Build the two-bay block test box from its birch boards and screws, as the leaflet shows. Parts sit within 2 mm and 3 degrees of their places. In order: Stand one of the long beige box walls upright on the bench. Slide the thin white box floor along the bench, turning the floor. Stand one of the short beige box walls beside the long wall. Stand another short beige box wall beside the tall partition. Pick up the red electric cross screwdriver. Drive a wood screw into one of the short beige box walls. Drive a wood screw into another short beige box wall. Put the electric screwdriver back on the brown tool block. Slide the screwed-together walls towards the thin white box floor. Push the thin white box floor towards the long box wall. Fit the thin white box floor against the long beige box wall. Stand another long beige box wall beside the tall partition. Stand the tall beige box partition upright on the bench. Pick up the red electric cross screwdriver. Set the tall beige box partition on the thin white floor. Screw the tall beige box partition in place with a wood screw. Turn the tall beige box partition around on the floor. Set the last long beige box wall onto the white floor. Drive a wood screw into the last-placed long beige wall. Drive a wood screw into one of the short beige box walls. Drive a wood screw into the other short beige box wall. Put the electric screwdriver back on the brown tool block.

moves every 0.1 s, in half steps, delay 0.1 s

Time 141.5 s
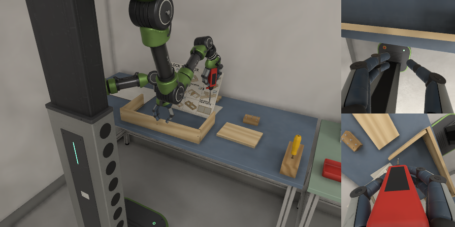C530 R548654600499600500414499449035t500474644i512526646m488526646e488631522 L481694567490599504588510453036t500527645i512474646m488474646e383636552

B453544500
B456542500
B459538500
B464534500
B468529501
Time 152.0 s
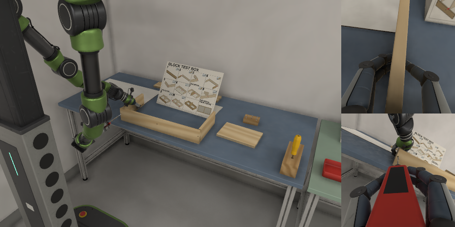C530 R401715582548504587576449460035t500474645i512526646m488526646e425636486 L439720652527576560590503456008t500513644i512488646m488488646e365622575

L497502497
L497504497
L497506497
L495506496
L495508496505502498500
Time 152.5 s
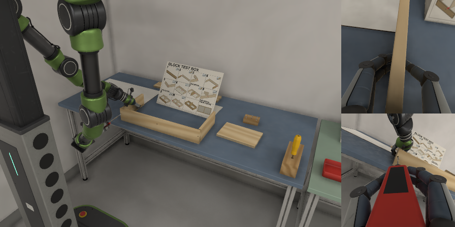C530 R401714581548504587576449460035t500474645i512526646m488526646e425636486 L439721651527576559589503455008t500513644i512488646m488487646e367620578

hold
hold
hold
hold
hold
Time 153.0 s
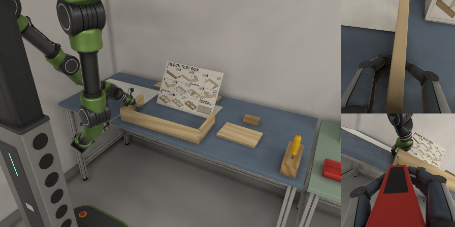C530 R401714581548504587576449460035t500474645i512526646m488526646e425636486 L439721652527576559589503455008t500512643i512487646m488487646e368619579

L495504498
R499500502499500502500 L495502498
L495498498
L495496498
R500498500 L493494497
